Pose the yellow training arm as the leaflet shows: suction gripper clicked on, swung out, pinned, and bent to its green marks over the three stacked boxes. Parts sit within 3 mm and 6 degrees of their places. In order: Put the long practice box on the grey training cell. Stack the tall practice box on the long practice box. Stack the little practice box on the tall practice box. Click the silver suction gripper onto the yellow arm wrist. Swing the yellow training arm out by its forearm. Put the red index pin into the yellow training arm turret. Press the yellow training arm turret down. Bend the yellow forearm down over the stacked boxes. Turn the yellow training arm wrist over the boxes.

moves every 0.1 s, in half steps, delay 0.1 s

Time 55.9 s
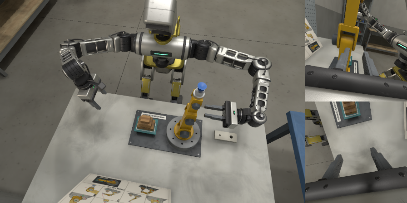C561 R440678348521598497482500402070e399657407 L555671332402492518518501598033e630674391

L473414471506500529500
L477438480505500522500
L488466490e492492491
Le498492498
L500498500
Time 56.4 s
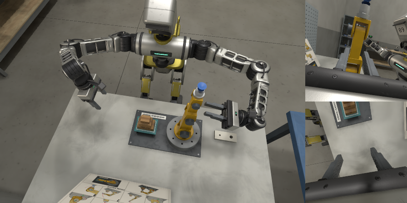C561 R440678348521598497482500402070e399657407 L550657328405476518518500598033e626672386

hold
L498500500500500502525
L492498502
L482496504
L463490508
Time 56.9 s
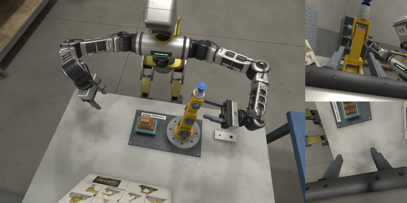C561 R440678348521598497482500402070e399657407 L548657328405475518518500598058e626672386

L443486512
L439486511
L447486509
L469492507
hold
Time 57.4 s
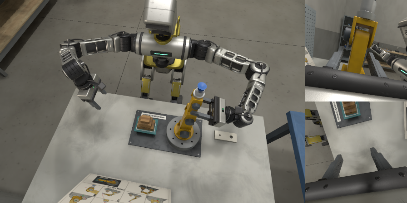C561 R440678348521598497482500402070e399657407 L535653330405475518519500598058e624671383

hold
hold
L500500500500500500467
hold
hold
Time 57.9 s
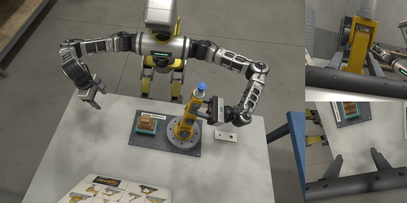C561 R440678348521598497482500402070e399657407 L535653331405475518518500598030e624671383

hold
L498500498500500498500
L480502502497500488494e493484495
L459506507495500477500e486466493
L435512512492500465500e479458488
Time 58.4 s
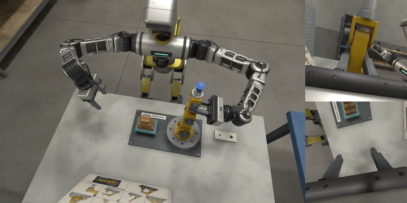C561 R440678348520598497482500402070e399657407 L532654331403483517518500598030e623668383

L425518514492500461500e472456483
L425522514493500459500
L427526514493502459500
L429532513493502459500
L431536513491502459500
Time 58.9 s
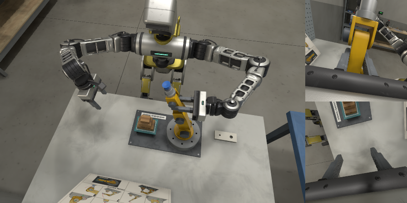C561 R440678348520598497482500402070e399657407 L514659334403519517517500599030e615656379

L437538511491502459500
L447538511491502459500e443440492
L461534508493502459500e442438498
L473530506493502459500
L480528504493500459500
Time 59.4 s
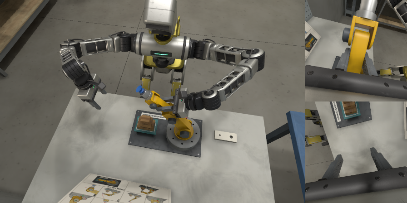C561 R440678348521598497482500402070e399657407 L502668336416553515518500598030e601641377

L484528503491500459500
L486530503491500457500
L488532503493500457500
L490532502491500459500
L494532501491500459500
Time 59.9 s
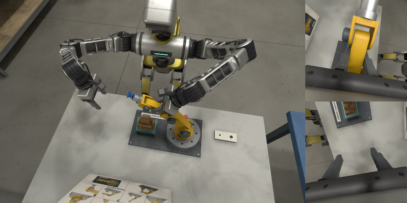C561 R440678348521598497482500402070e399657407 L498675337441580511518500598030e586631378

L496532501491500459500e437480501
L498534500491500459500
L500534500493500459500e438494497
L502532500491500459500e440498496
L504528499492500465500
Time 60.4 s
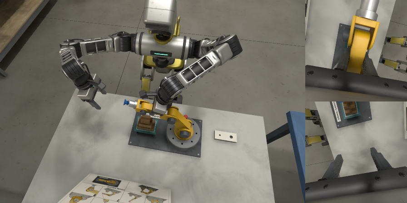C561 R440678348521598497482500402070e399657407 L498683337474596505518500598030e570628378

L504524499494500473500
L504514499496500482500
hold
hold
hold
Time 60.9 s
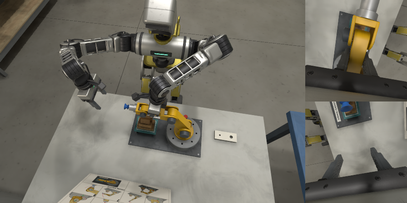C561 R440678348521598497482500402070e399657407 L498686337487599502518500598030e564627378

L504496499500500502500
L506494499501500506500
L506492499
hold
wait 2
L506496499500500502528
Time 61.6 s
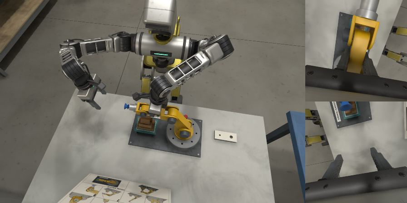C561 R440678348521598497482500402070e399657407 L498686337485599503518500598030e565627378

hold
L502496500
hold
R512500497500500502500 L500484500
R537496492501500506500 L506456499
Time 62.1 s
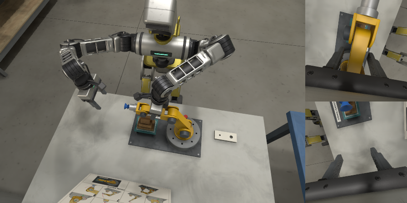C561 R440678348521598497482500402070e400656407 L499685337485599503518500598058e565627378

R565494486500500510500e536470470 L522434497501500504500
R584492482501500512500e552456464 L548424496502500510500
R594492482503500512500e565456458 L573432497502500518500
R598490481503500514500 L589450495503502524500
R598492479503500514500 L599476493505502525500
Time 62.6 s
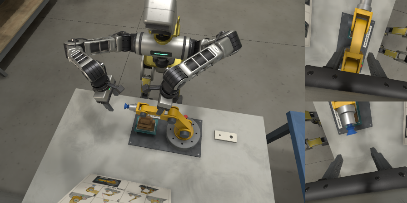C561 R459676344511599498482500402070e414647397 L511668336475597504518501598058e581625382

R598492479503500514500e590460462 L602496490506500527500
R584508482503500512500e578468473 L602512490505500525500e614550508
R561530489500500508500 L602520490505500522500e604562506
R535552492501500504500 L592520491505500515500e580556510
R514554497 L574510492504500509500e552536513
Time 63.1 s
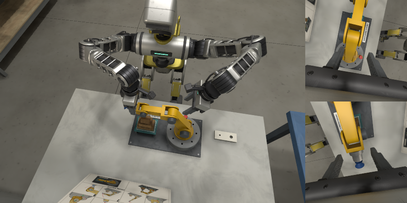C561 R481679340500600500482500402070e431643389 L538669334454588508518501598058e608638385

R502540500 L548502496503500505500e527518511
L520500498
L504500499
hold
R500500500
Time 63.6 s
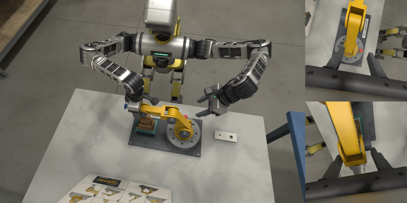C561 R481686340500600500482500402070e430645388 L546670334451587509518500598058e612640387

R500500500500500500460
R500500500500500500460
R500500500500500500460
R500500500500500500490
R502502500499500494490
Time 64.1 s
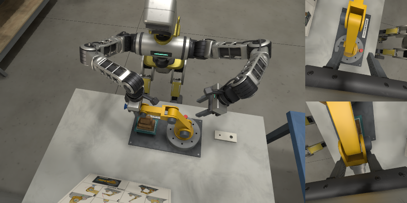C561 R481686340500600501482501402046e430645388 L546670334451587509518500598058e612640387

R504504499497500484490
R506506499494500473500
R506508499492500465500
R508508498492500463500
R508506498492500463500
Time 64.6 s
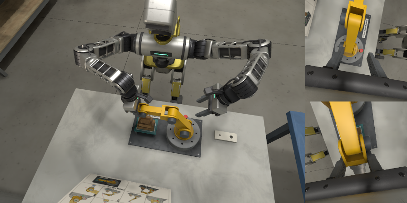C561 R483688340524597496482500402046e419651391 L546670334451587509518500598058e612640387

R510506498492500463500
R510506498492500463500
R510504498492500463500
R510504498492500463500
R512504497492500463500
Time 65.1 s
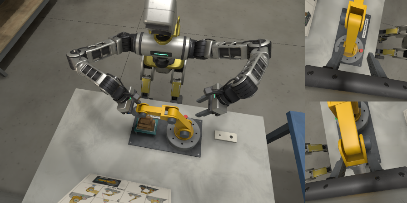C561 R485689339555583490482500402046e407662396 L546670333451587509518500598058e612640387

R512502497492500463500e466538524
R512502497492500463500
R512500497492500463500
R512500497492500463500
R512500497492500463500
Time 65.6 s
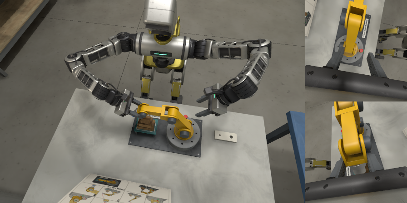C561 R488690339580558486482501402046e399674401 L546670333451587509518500598058e612640387

R512498497492500463500
R512498497492500463500
R512498497492502463500
R510496498492502463500
R510496498492502463500
